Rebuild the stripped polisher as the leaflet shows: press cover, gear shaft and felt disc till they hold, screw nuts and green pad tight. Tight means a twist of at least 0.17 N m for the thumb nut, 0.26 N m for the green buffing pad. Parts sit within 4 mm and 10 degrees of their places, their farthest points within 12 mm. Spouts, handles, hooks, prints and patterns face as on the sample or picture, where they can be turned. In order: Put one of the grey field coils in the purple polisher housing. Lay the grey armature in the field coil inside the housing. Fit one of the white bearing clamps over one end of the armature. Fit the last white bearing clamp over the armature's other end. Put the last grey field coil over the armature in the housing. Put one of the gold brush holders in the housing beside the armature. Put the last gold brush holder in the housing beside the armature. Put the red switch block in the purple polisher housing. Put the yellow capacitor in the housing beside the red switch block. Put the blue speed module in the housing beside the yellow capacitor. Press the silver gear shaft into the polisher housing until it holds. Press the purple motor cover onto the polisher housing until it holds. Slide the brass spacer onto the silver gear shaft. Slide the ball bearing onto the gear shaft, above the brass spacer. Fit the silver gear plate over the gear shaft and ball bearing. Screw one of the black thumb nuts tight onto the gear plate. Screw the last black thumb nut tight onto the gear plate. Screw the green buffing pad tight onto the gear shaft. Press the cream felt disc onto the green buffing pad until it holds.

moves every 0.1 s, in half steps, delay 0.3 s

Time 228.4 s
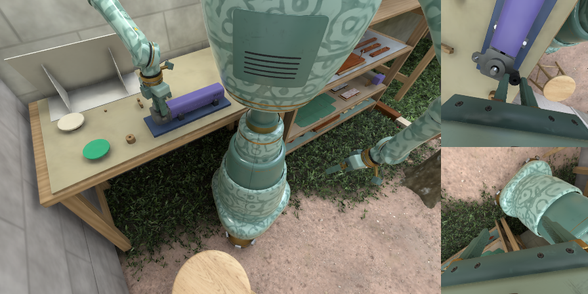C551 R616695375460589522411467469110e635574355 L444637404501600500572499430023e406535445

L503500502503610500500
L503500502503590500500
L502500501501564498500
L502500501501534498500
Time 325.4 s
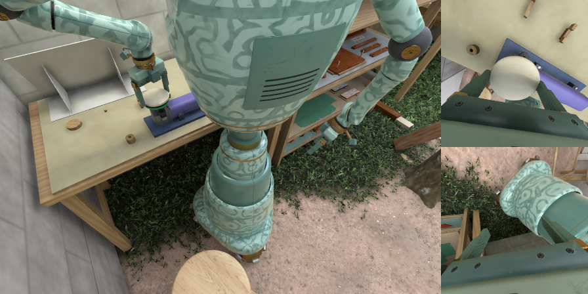C551 R600695405455589495444467424110e627574401 L438628414501600500567499574097e382538383

L498528499
L498532499
L498532499500500500500
hold
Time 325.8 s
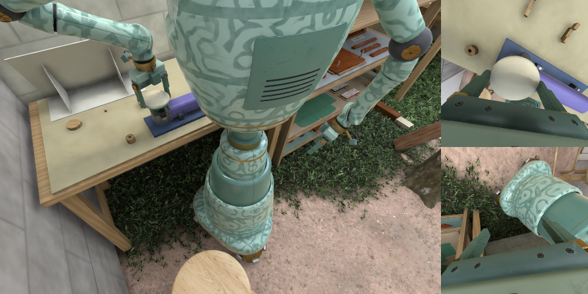C551 R600695405454589495444467424110e627574401 L438630414501600501567499574097e383539384

hold
L498524499
L498516499
L498506499
L500500500
L500498500
hold
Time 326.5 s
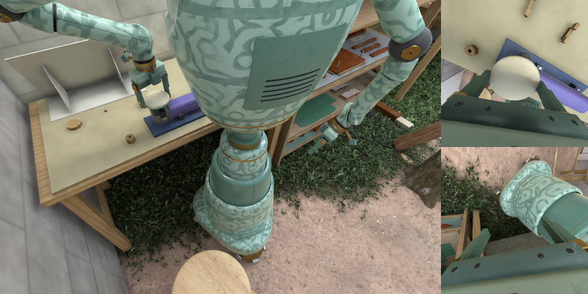C551 R600695405454589495444467424110e627574401 L438630414501600501567499574097e383539384

hold
L500498500500500500513
hold
hold
hold
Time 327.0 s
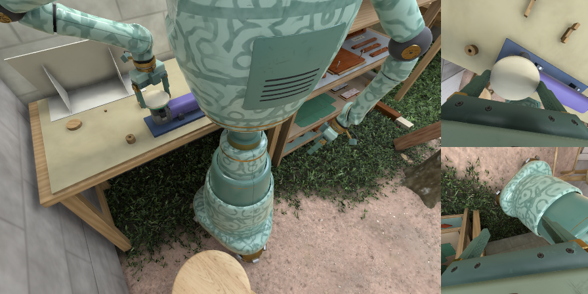C551 R600695405455589495444467424110e627574401 L438630414501600501567499574097e383539384

L500496500
L500488500
L497476500
L494464501
L483456502
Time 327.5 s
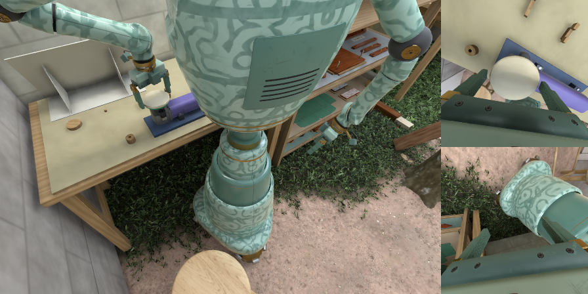C551 R600695405455589495444467424110e627574401 L438630414501600501567499574110e383539383

L466456502
L446462502
L429470504
L421478498
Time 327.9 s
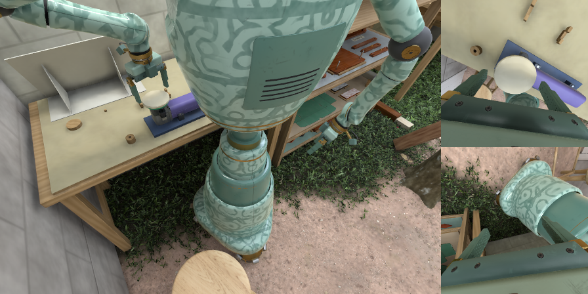C551 R600695405455589495444467424110e627574401 L436622414501600501567499574110e381534379

L425482486
L437482470
L454480452
L472482441
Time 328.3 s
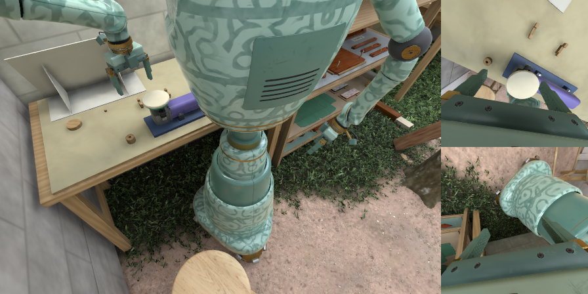C551 R600695405455589495444467424110e627574401 L422615414501600501568499574110e380527364

L487486437
L496490449
Re499500502 L499494469e520498457
L498496483e514502475
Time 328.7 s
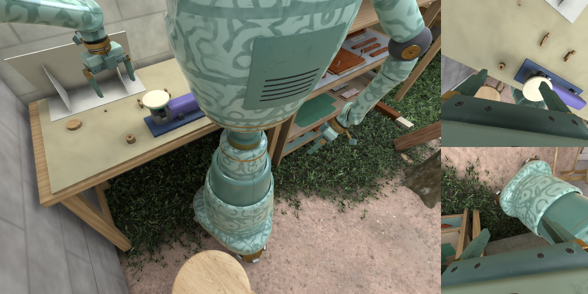C551 R599695405455589495444467424110e627574401 L411611407501600501568499574110e385523345

hold
hold
hold
hold
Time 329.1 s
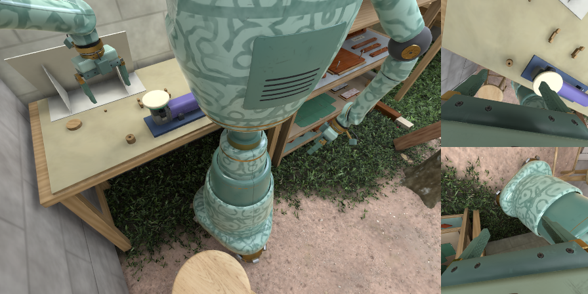C551 R600695405455589495444467424110e627574401 L410609397500600501568499574110e389522335

hold
hold
hold
hold
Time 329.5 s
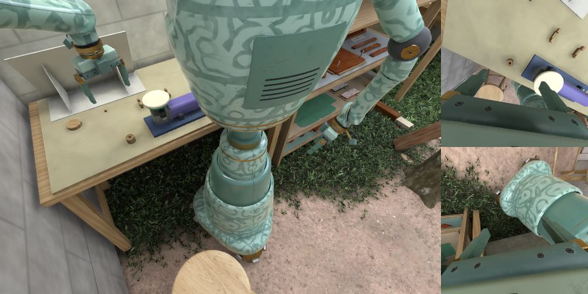C551 R600695405455589495444467424110e626574401 L410609397500600501568499574110e389521335

hold
hold
hold
hold
